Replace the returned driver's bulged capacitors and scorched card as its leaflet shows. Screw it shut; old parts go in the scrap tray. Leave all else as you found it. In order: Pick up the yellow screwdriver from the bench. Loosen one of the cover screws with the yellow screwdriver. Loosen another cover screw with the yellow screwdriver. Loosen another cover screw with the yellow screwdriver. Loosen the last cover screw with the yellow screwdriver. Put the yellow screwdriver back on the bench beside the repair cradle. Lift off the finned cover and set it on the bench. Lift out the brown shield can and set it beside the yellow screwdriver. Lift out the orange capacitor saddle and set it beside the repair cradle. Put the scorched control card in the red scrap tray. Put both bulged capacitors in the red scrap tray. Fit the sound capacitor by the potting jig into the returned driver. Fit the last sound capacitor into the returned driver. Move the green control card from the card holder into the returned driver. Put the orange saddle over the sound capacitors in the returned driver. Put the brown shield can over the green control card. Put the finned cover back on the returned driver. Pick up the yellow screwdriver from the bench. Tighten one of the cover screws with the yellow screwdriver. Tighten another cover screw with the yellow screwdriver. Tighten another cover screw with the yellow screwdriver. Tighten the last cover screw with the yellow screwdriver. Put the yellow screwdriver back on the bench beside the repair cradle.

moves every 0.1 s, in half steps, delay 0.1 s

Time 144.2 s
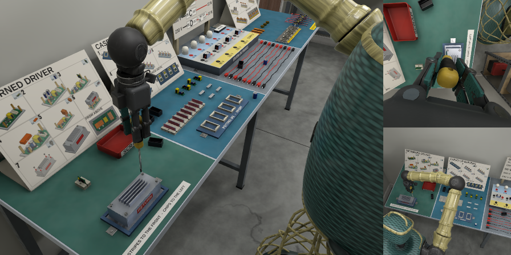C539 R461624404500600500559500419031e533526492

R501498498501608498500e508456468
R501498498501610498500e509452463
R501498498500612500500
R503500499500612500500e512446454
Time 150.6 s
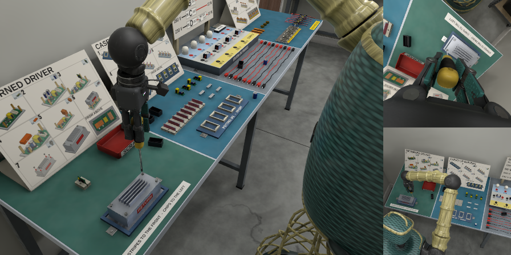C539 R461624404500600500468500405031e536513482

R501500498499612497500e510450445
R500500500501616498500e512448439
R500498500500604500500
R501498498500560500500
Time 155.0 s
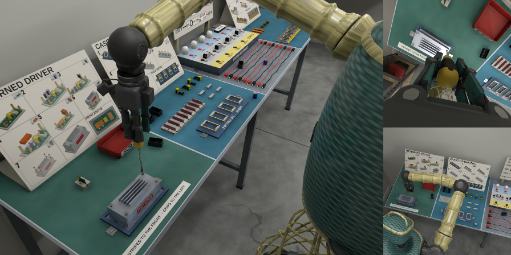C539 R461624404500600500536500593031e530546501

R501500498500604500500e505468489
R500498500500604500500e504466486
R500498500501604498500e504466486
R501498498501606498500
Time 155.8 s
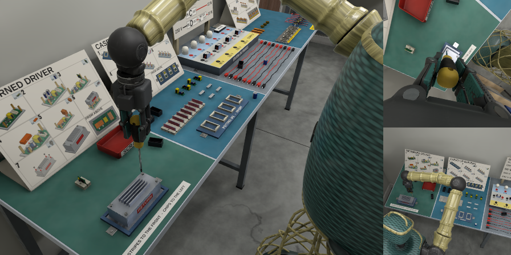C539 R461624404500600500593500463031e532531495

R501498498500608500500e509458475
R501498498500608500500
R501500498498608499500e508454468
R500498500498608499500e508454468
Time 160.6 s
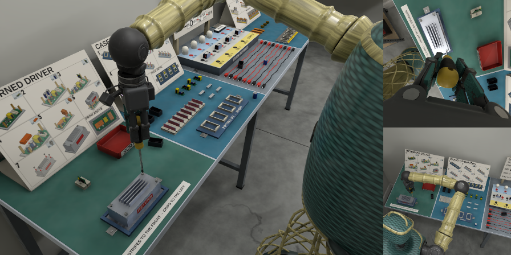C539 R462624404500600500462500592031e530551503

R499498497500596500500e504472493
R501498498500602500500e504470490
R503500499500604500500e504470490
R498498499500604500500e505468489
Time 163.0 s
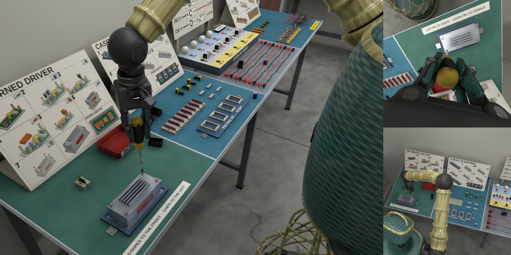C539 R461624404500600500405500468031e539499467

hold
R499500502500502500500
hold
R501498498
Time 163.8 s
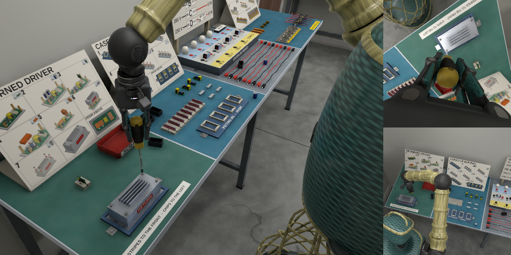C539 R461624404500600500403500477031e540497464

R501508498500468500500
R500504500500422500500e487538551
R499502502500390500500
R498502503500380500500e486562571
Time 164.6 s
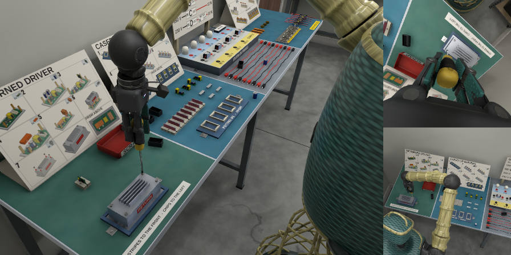C539 R461625404500600501491501400031e535513482

R500502500500392500500e491552541
R500502500500390500500
R500502500498392499500e492550532
R500502500498392499500e493550531
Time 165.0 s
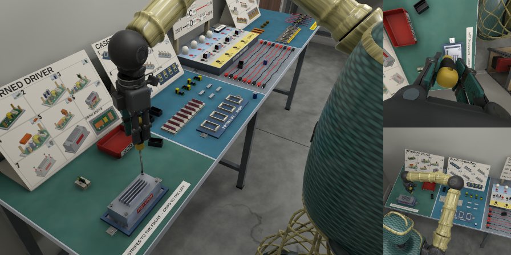C539 R461625404500600501567500426031e533523490

R500502500499392502500e493546526
R500502500499390502500e494544525
R500502500500392500500e493544522
R501502498500394500500
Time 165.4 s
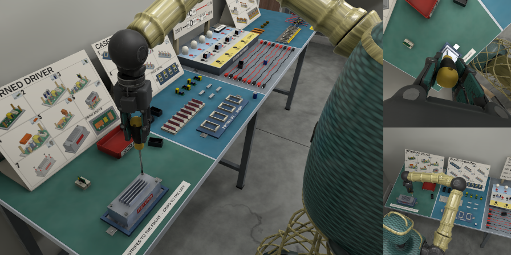C539 R461625404500600500600500496031e532533496

R501502498500394500500e493538515
R501502498500396500500
R500502500500396500500e494536513
R502502501500396500500
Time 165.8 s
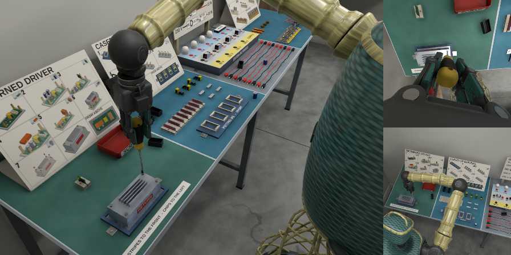C539 R461625403500600500573500568031e531541499

R502500501500398500500e495534511
R502500501500398500500
R500500500503396499500e494530506
R500500500503396499500
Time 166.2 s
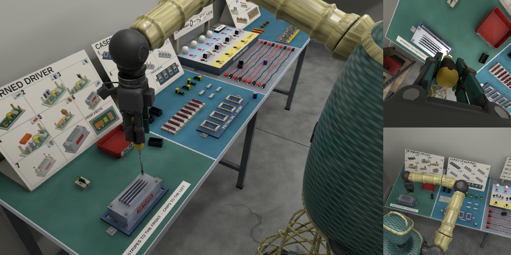C539 R461625404499600499505501600031e530548502

R500500500502418501500e494520501
R500502500502460501500
hold
hold
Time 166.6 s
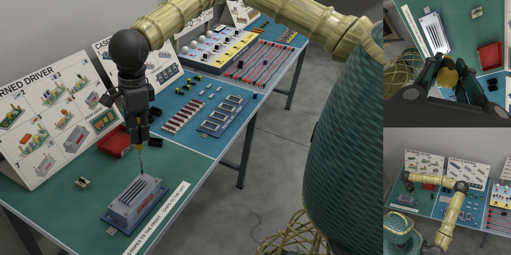C539 R462625403500600499459500591031e529552503

R500490500
R500478500
R500470500500510500500
R499468502500520500500
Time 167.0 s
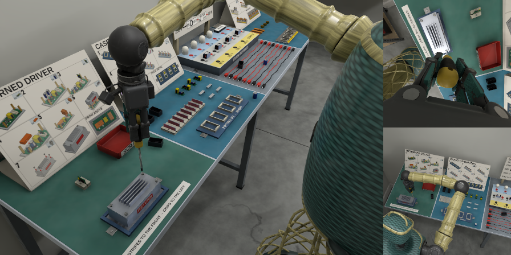C539 R461623404500600500460500592031e530551503

R496478514500524500500e508488505
R494492529501524498500e512500515
R489502552501524498500e518504523
R484500570500522500500e528502534
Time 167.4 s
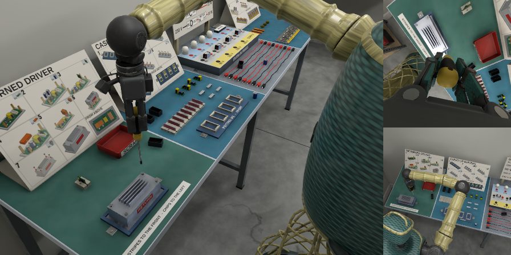C539 R460619408500600500477500597031e532548504

R482498583500524500500e536502541
R481500587500524500500e537502539
R480500584500524500500e534502536
R483500577502522501500e530502531
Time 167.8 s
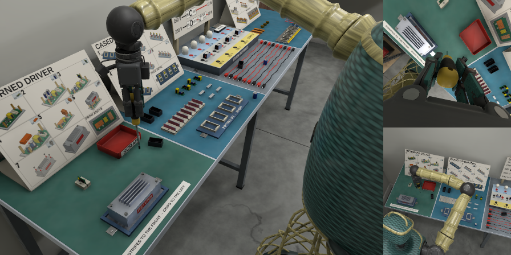C539 R456619426500600500494500600031e538549512

R486498560502522501500
R490504539502524501500
R494528517500524500500
R498556503500522500500e493524503
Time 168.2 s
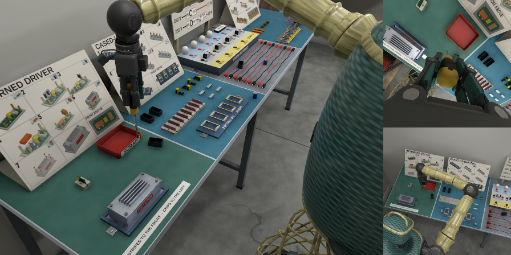C539 R454620437500600500512500599031e544549517

R500564500500522500500e491534504
R501560498500524500500
R501550498500524500500
R501542498500522500500
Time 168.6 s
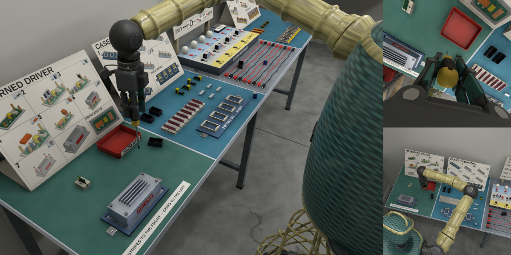C539 R453634438500600500529500596031e542554517

R500528500500522500500
R501516498500522500500e499510502
R517508492500514500500
R536508484
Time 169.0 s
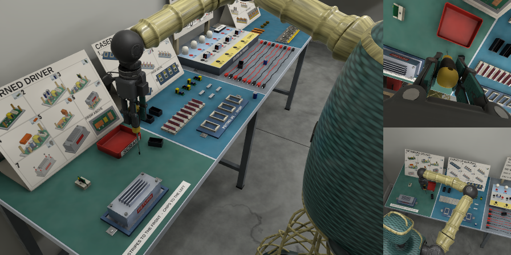C539 R454639437500600500544500590031e541556517

R553514476e513496510
R564522469e513504513
R569532465e510510511
R571542466e506514509
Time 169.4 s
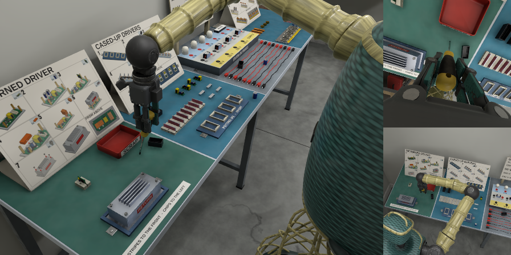C539 R465641432499600500544500590031e544555519

R567552468499500497500e504520509
R563560471e499526506
R555566473e495528504
R548568476e489534498
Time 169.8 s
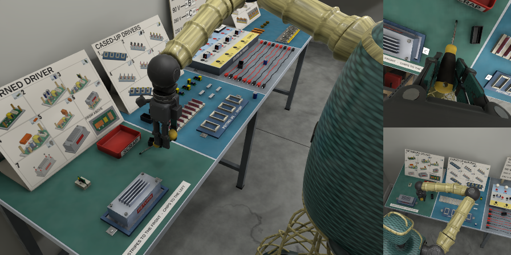C539 R479651425499600500545500590031e545558521

R542570479e488536497
R535570482e488536497
R525568487e489538498
R517560492e490534496
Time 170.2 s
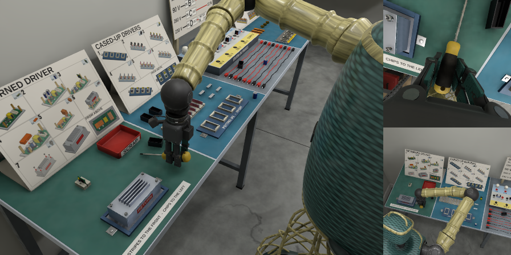C539 R488666421500600500544500590031e542565520

R510542495e494526499
R507526497
R503512499
hold
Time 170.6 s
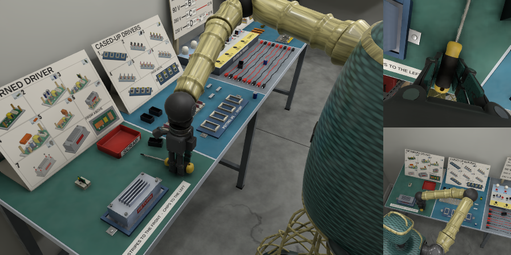C539 R489675420499600500544500590031e541571520

hold
hold
R501500498500500500515
hold
hold
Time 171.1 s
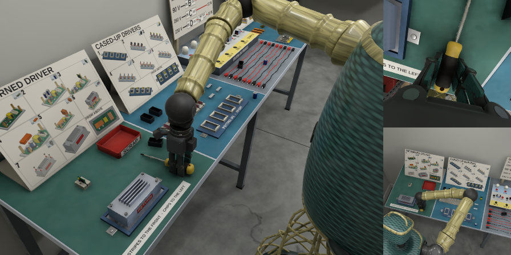C539 R490675420499600500544500590038e541571520

hold
hold
hold
R500460500500500500540e506478501
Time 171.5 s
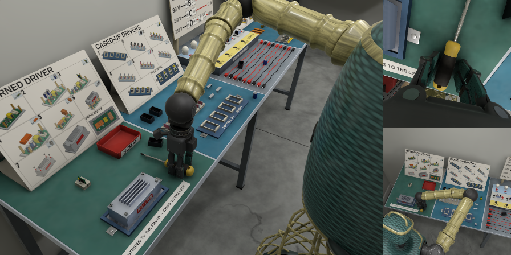C539 R490675420499600500544500590046e540571520

R497422498500504500540e513456506
R484408483500522500540e501450491
R472420466501544498529e483454475
R457452452499562497500e463472458
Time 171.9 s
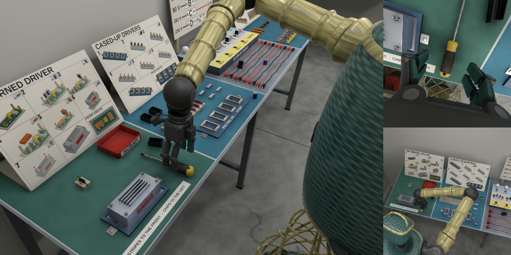C539 R488660418499600500554500584088e542564520

R450480443498574499500e452490449
R447494441500580500500e448498444
R449496442500580500500e450498443
R450496441500578500500e453496443
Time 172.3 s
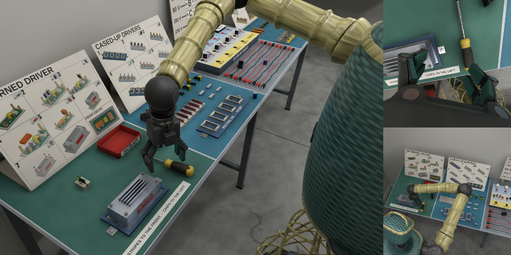C539 R477655406500600500590500543088e532560509

R448496439500578500500e454496438
R447496441500578500500e456496438
R449496442500580500500e460498440
R452504444500574500500e462504441
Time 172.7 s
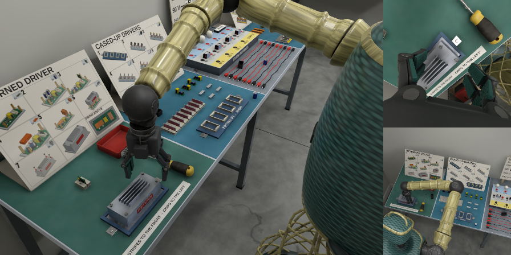C539 R466654393501600500599499485088e522560496

R460520451501564503500e466510446
R476546471501540503500e476522464
R492566490e484536483
R499564502e492538497
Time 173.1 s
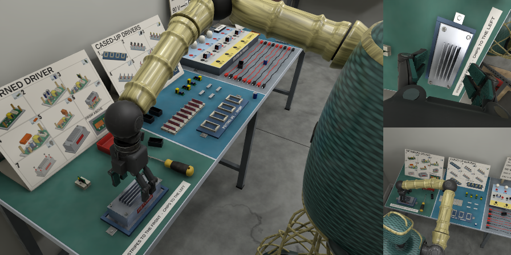C539 R459661385500600501586500449088e515562484

R501546503
R503526499
hold
hold
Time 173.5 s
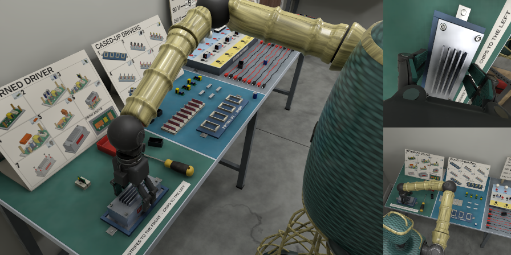C539 R459670385500600500586500449088e513568483

hold
R500500500500500500473
hold
hold
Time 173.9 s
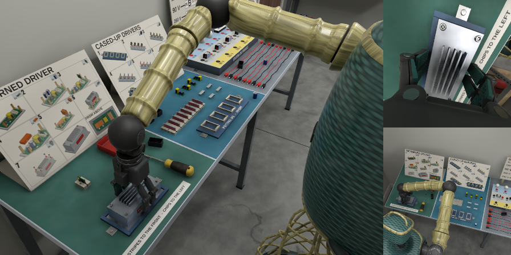C539 R459670385500600500586500449077e513568483

hold
hold
R500498500500500500492
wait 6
R501492498
R501486498
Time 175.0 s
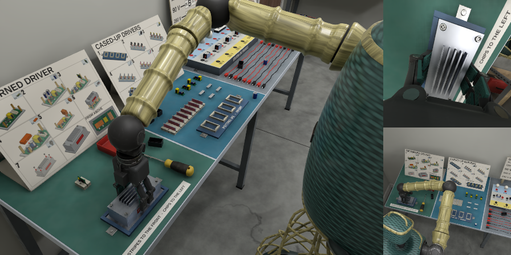C539 R459669385500600500586500449068e513568483

hold
R500496500
R500498500
hold
R500490500
